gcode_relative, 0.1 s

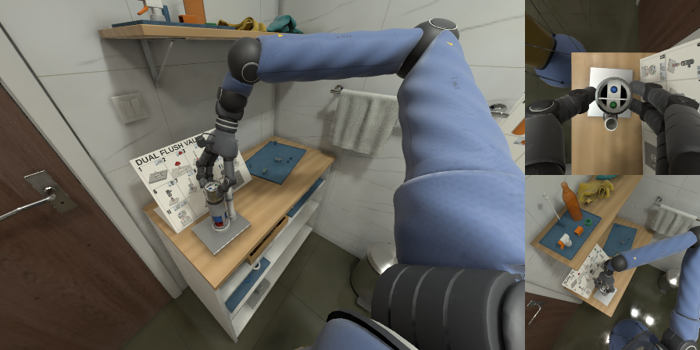R 573 -99 215, -12 38 -92, 94 34 2, 46, tips 0 -34 176, 15 34 178, -15 34 178. Base. Head -27 37. Camera 132 -45 570, 71 -36 -60, -46 -89 0

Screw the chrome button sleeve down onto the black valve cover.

G91 G1 X-0.3 Y0.0 Z0.4 A0.0 B0.0 C0.0 S49.0
M100 (thumb) 0.0 -1.7 0.2
M100 (index) 0.0 1.5 0.1
M100 (middle) 0.0 1.5 0.1
